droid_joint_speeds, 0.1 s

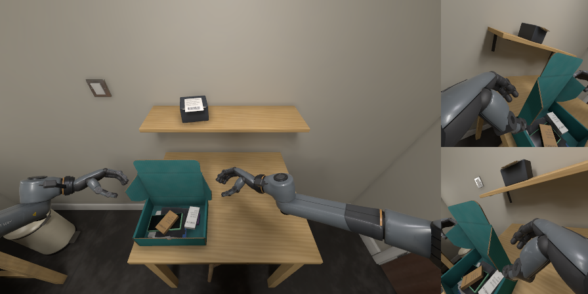R joints 37 60 -73 103 -23 5 143, 508 -8 980, -17 79 -58, 97 25 5, 47, tips 17 15 124, 26 78 125, 6 79 125, -15 79 121. L joints 19 81 -58 70 -3 59 122, 505 391 978, -15 -80 -58, -97 22 -4, 47, tips 17 -15 124, 26 -78 125, 6 -78 125, -15 -79 121. Torso joints 759. Base. Head 0 42. Camera 136 1 1520, 74 0 -67, 0 -100 0

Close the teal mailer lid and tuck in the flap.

[0.24, -0.32, -0.10, -0.37, 0.08, 0.24, -0.05, 0.52, 0.000, 0.000, 0.000, 0.000, 0.000, 0.000, 0.000, 0.000, 0.000, 0.000, 0.000, 0.000, 0.20, -0.16, -0.07, -0.01, -0.15, -0.04, 0.12, 0.51, 0.000, 0.000, 0.000, 0.000, 0.000, 0.000, 0.000, 0.000, 0.000, 0.000, 0.000, 0.000, -0.001, 0.000, 0.000, 0.00, 0.00, 0.00]
